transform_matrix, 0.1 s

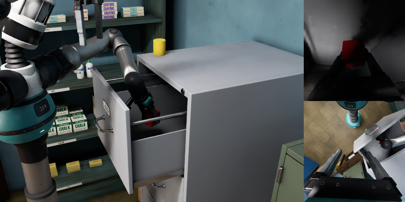R 275 41 1629, 0 0 -100, 0 100 0, 80. L 324 382 1201, 15 44 -89, -94 35 1, 58. Camera 771 -721 1837, -34 84 -42, 93 37 -1
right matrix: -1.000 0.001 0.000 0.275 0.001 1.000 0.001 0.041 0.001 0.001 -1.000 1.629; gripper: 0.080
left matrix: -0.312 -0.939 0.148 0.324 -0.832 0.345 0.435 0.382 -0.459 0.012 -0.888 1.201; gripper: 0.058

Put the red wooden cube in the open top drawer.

right matrix: -1.000 0.001 -0.001 0.275 0.001 1.000 0.001 0.041 0.001 0.001 -1.000 1.629
left matrix: -0.306 -0.936 0.173 0.317 -0.815 0.352 0.460 0.404 -0.492 0.000 -0.871 1.156; gripper: 0.048
